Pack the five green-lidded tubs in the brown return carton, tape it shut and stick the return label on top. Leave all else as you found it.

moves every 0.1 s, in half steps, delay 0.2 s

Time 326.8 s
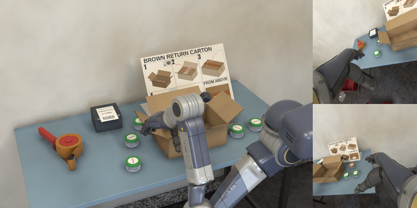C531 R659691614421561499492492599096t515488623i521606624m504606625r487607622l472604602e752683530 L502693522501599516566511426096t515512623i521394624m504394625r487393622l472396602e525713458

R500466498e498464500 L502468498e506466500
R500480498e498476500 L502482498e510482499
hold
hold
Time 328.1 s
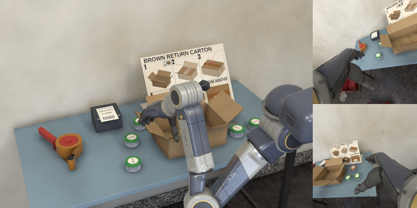C531 R657684617421561498491491599096t515488623i521606624m504606625r487607622l472604602e749676535 L500686523501599516567512426096t515512623i521394624m504394625r487393622l472396602e524706461

B550511514
R498500500 B554511515
B557511516
B558512516
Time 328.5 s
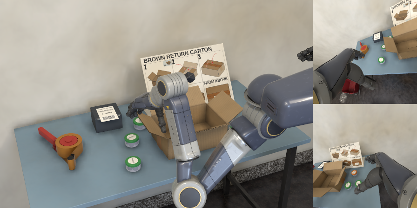C531 R640684639421561495487492599096t515488623i521606624m504606625r487607622l472604602e734676564 L488686539500599516570511429096t515512623i521394624m504394625r487393622l472396602e513706478

B557512515
B555511515
B551510514
B545509512
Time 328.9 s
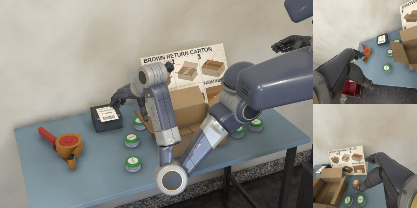C531 R623685660421561491483492598096t515488623i521606624m504606625r487607622l472604602e722676585 L475686554500599516573511432096t515512623i521394624m504394625r487393622l472396602e504706492

B537507510
B529506508
B520504506
B511502503
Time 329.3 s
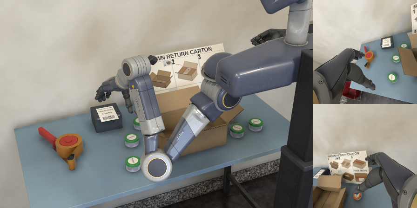C531 R606685678422561488479492597096t515488623i521606624m504606625r487607622l472604602e709676606 L462686566499599516575511435096t515512623i521394624m504394625r487393622l472396602e495706505

hold
hold
hold
hold
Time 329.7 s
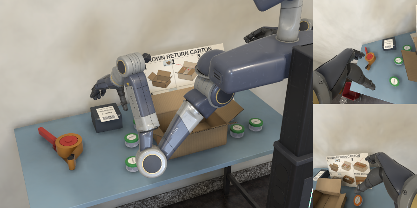C531 R601684682422561487478492597096t515488623i521606624m504606625r487607622l472604602e705676612 L459686569499599516576511436096t515512623i521394624m504394625r487393622l472396602e492706508

hold
hold
hold
hold
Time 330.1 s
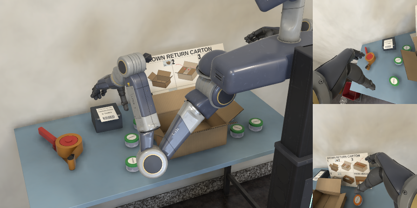C531 R601685682422561487478492597096t515488623i521606624m504606625r487607622l472604602e705676612 L459686569499599516576511436096t515512623i521394624m504394625r487393622l472396602e492706509

hold
Lr500502500
Li501500500m501500500r500520501l501508504
Li502500500r501551487l503537506
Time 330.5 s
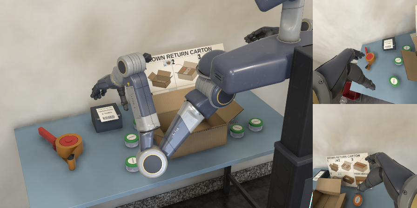C531 R602684682422561488478492597096t515488623i521606624m504606625r487607622l472604602e705676612 L459686569499599516576511436096t515512623i521394624m504394625r487393622l472396602e492706509

Li502500500m502500500r502562457l507561486
Lr502540448l506552460
Lr502514464l504525456
Lr501501487
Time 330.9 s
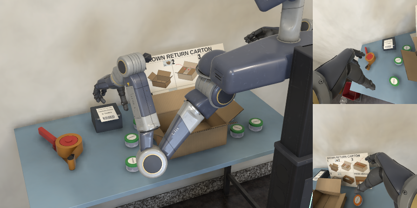C531 R601685682422561488478492597096t515488623i521606624m504606625r487607622l472604602e705676612 L459686569499599516576511436096t515512623i523395624m505394625r488447606l475437607e492706509

hold
Lr500500498
Rr500499500 Lr500500498l500500498
Ri501500500m501500500r500480501l501492504 Lr500500498
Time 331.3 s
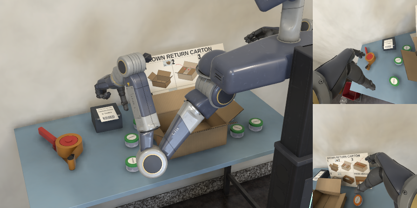C531 R601685682422561488478492597096t515488623i521606624m504606625r487607622l472604602e705676612 L459686569499599516576511436096t515512623i523394624m506394625r490460569l479462563e492706509

Ri502500500m502500500r501448487l503463506 Lr500500498l500500498
Ri502500500r502438457l507439486
Rr502460447l506448460 Lr500499499l500500499
Rl504475456
Rr501499488l500497475
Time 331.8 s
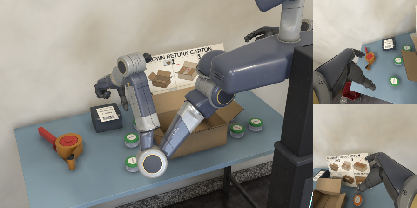C531 R601685682422561488478492597096t515488623i523605624m506606625r488553606l475563607e705676612 L459686569499599516576511436096t515512623i523394624m506394625r490460567l479461561e492706509

Rr500500498l501500492
R500504496500498500500t500504501i500493501m500496500r500500497l500500495 L500506504500502500500t500496501i500507501m500504500
R499526482500486496500t500512501i500486501m500488500l500500496 L493534524502516498500t500488501i500514501m500512500
R500550468502474492500m500488500 L486564547506530494500m500512500
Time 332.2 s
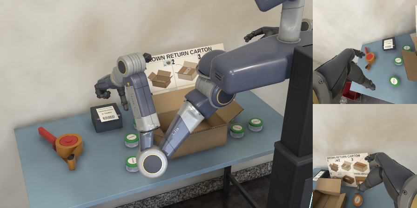C531 R601685682422561487478492597096t515488623i523605624m506606625r490540569l479539563e705676612 L459686569499599516576511436096t515512623i523395624m506394625r490460566l478461560e492707509

R502560462502468492500t500506500i501496500m500495500 L487576557506534492500t500494500i501504500m500505500
R502564462502466492500t500504500i501499500m500495500e489544491 L493576558504534492500t500496500i501501500m500504500
R502566460504466494500t500506501i500497500m500497500r500500499e488538493 L499572558501534490500t500494501i500503500l501499499
R504568460504466494500t500503500i500499500r501500500e486536495 L503568556501534488500t500497500i500501500
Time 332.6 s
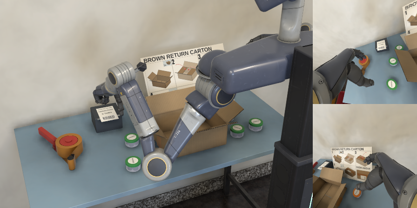C531 R602694676428565475462492592079t515499624i523592625m506595625r490540566l478539560e703684611 L457698578506598518563510423079t515501624i523408625m506405625r490460566l478461560e497713513

R506568462504468494500r501500500e486532497 L505564556501534486500t500494500i500502500m500502500r500500499
R504568462504468494500i500501500r500500501 L505562556499534486500t500501500i500499500m500501500r499500500
R504570462504466492500r499500500 L505560556499532486500
R504572462504466492500 L505560556499532486500
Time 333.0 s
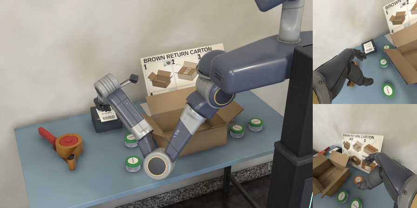C531 R603710667439569460439493579073t515503624i524591625m506592625r491540566l478539560e700692609 L457714591521597515541505409072t515496625i524409625m506408625r490460566l479461559e498717519

R504572464504468494500e484516509 L507560554499532488500
R504572464504468494500 L507560554499532488500r501500500
R504572462502466492500 L509562552499534488500e472478542
R504574462502466492500 L511560550499534488500
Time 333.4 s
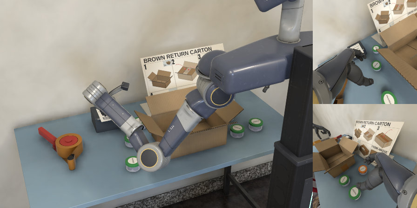C531 R604726659455573448421494561074t515503624i524591625m506592625r490540566l478539560e696698610 L459728603534594506517501401074t515497625i524409625m506409625r489460566l479461559e493715527

R504574462504468492500 L510556544499534488500
R506566464504470494500 L512550537499534488500
R505538478502482496500 L511540527499532490500
R502512492500494498500 L511530517500530492500
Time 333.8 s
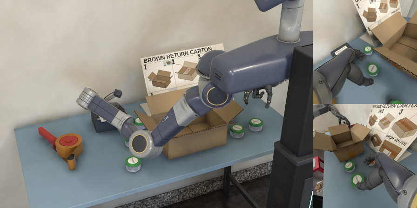C531 R605743650473576440408498539074t515503624i524591625m506592625r490540566l478539560e692701612 L461741614544590495490499401074t515498625i524409625m506409625r491460566l479460559e487709538

Re500492508 L506514508500520494500
hold
hold
R502498498 L502500496
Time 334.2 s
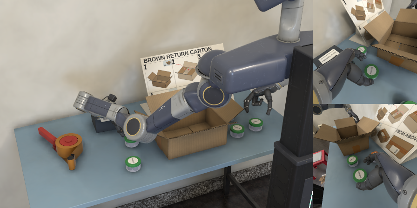C531 R606748647480576439405500531074t515503624i524591625m506592625r490540566l478539560e691702614 L463748619548586484468500405074t515498625i524409625m506409625r491460566l479460559e483702550

R502502498 L502504498
R498518492 L508518498
R495534486 L516532495
R495540482 L518538491
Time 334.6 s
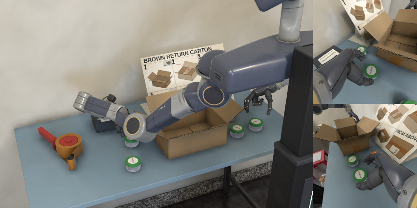C531 R606749647480576439405500531074t515503624i524591625m506592625r490540566l478539560e690702613 L463749619548586484469500405074t515498625i524409625m506409625r491460566l479460559e483703550

R495538482 L516538491
R497530486 L514530495
R499520490 L510520495
R500510494 L506510498
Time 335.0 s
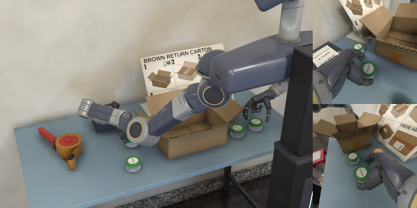C531 R605756644480576439405500531074t515503624i524591625m506592625r490540566l478539560e689706611 L466756617548586484469500405074t515498625i524409625m506409625r491460566l479460559e486707549

hold
hold
hold
hold
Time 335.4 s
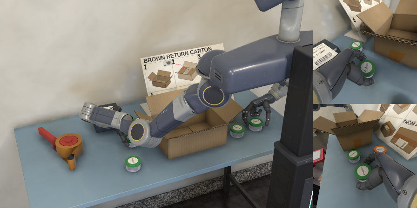C531 R604759643480576439405500531074t515503624i524591625m506592625r490540566l478539560e688707610 L468759617548586484469500405074t515498625i524409625m506409625r491460566l479460559e487708549

hold
L502496496
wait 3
Le492492494
Le483484489
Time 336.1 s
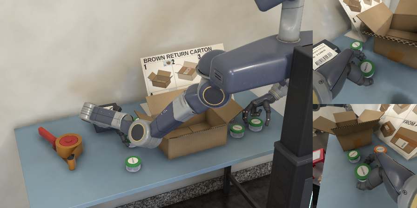C531 R604759643480576439405500531074t515503624i524591625m506592625r490540566l478539560e688707610 L468759617548586484469500405074t515498625i524409625m506409625r491460566l479460559e487708548

Le481478487
Le481476489
Le481476489
L500498500e481476491
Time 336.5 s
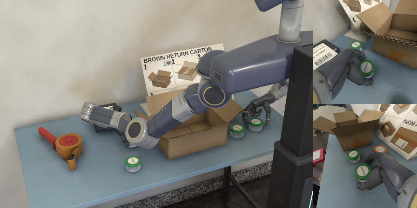C531 R604759643480576439405500531074t515503624i524591625m506592625r490540566l478539560e688707610 L468759617548587484468500405074t515498625i524409625m506409625r491460566l479460559e484705546

Le482474493
Le484472493
Le484472497
hold
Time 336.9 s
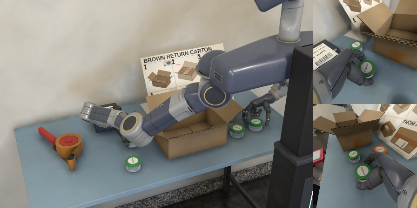C531 R604759643480576439405500531074t515503624i524591625m506592625r490540566l478539560e688707610 L468759617548586484468500405074t515498625i524409625m506409625r491460566l479460559e480700544

hold
hold
Lt500497500i500504500m500504500
Lt500490500i500512500m500512500
Lt500490500i500512500m500512500
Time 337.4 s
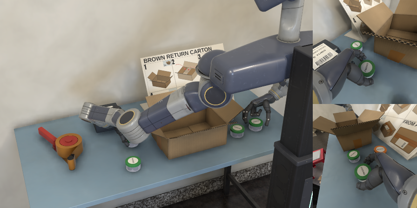C531 R604759643480576439405500531074t515503624i524591625m506592625r490540566l478539560e688707610 L468759617548587484469500405074t515498625i524409625m506409625r491460566l479460559e478696543

Lt500490500i500505500m500505500
Lt500502500
Lt500495500i500503500m500502500r500500499
Lt501489499i499507500m500507499r500500497l500500497
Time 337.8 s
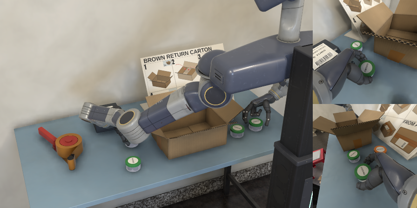C531 R604759643480576439405500531074t515503624i524591625m506592625r490540566l478539560e688707610 L468759617548586484469500405057t515490625i524418626m506419625r491460566l479460559e478697543

Lt501483498i499509499m500508498
L500492496r499500497
L487458487500502502500t501482498i499511499m500510498r499500497l501500498
L473422475502504502500l501499498
L466406464502506502500r500500497l500499498e477456473
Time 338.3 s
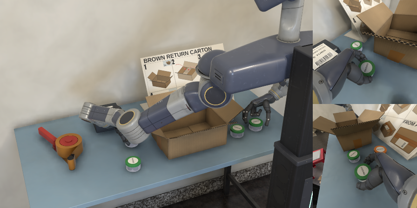C531 R604759643480576439405500531074t515503624i524591625m506592625r490540566l478539560e688707610 L467758616548586484468500405054t515489625i524419625m506421625r490460562l479460556e477695541

L472406455502510502500m500508499l500500498e478452471
L486404457502512502500r500499497l500500498e482456469
L504400464502512502500
L529404474500512502500r500499498l500499498
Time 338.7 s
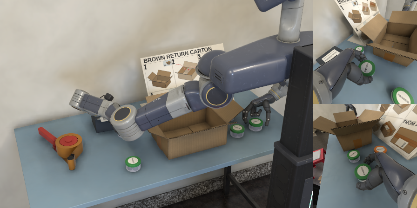C531 R604759643480576439405500531074t515503624i524591625m506592625r490540566l478539560e688707610 L461740609545588483464501407054t515489625i524420626m506421625r490460559l479460554e473688536

L553412487500512502500
L574430498498514500500e497480480
L591448507498514498500r500499499l500499499e497486490
L601466515498510498500e502502496
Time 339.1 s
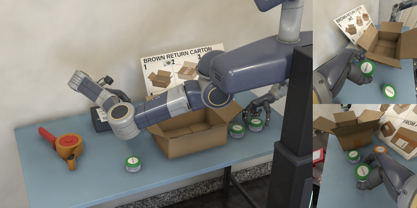C531 R604759643480576439405500531074t515503624i524591625m506592625r490540566l478539560e688707610 L466719604541589480456501410054t515489625i524420626m506421626r490459557l478459552e472682528

L605482518500510498500e502508502
L607496520500510498500
L607504522500508498500
L607512520500508498500e503518524
